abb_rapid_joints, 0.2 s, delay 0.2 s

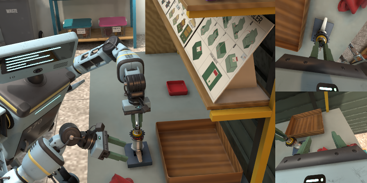R joints 105 41 -54 107 61 -64 -154, 634 -120 229, 71 51 -49, 58 -81 -1, 69. L joints 153 14 -118 73 -53 84 -1, 575 95 184, 1 0 -100, -76 -65 -1, 17. Torso joints 380. Base. Camera 1126 -899 1062, -41 74 -53, 88 47 -1
T_ROB_R: MoveAbsJ [105.0,40.5,-53.5,106.8,61.3,-63.6,-153.8], vmax, fine, tool0;
T_ROB_R: g_MoveTo 69.0;
T_ROB_L: MoveAbsJ [153.2,14.1,-118.4,72.7,-53.5,84.0,-1.2], vmax, fine, tool0;
T_ROB_L: g_MoveTo 16.7;
Set_torso [379.7];
Set_base [0.0,0.0,0.0];

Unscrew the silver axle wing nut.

T_ROB_L: MoveAbsJ [153.2,14.2,-118.4,72.7,-53.4,84.0,44.2], vmax, fine, tool0;
T_ROB_L: g_MoveTo 8.9;
